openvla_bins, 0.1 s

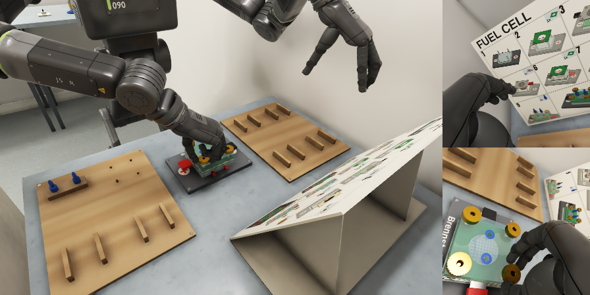R -40 22 576, -2 76 64, 97 -14 21, 21, tips 15 28 125, 24 65 125, 6 64 126, -10 40 66, -22 39 59. L 235 -146 515, -3 77 64, -80 -40 44, 96, tips 15 12 123, 21 -106 124, 4 -106 125, -13 -107 122, -28 -105 102. Base. Camera 446, 3 -77 -64

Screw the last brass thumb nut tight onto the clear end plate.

128 128 128 128 136 135 54 128 126 128 128 127 128 128 129 128 128 128 128 128 128 128 128 128 128 128 128 128 255 128 128 128 128 128 128 128 128 128 128 128 128 128 128 128 128 128 128
